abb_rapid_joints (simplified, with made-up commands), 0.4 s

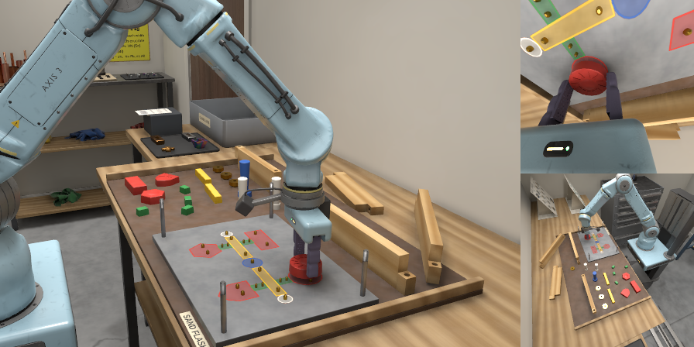R joints 24 35 5 103 -16 49 -21, 538 -175 53, 0 1 -100, 16 99 1, 52. Torso joints 457. Base. Camera 162 -840 445, 39 86 -32, 91 -41 1
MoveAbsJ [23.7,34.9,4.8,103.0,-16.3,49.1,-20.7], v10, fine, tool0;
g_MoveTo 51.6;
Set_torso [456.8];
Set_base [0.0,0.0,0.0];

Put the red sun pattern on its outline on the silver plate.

MoveAbsJ [23.3,35.6,4.4,103.4,-16.2,47.8,-19.8], v20, fine, tool0;
g_MoveTo 43.0;
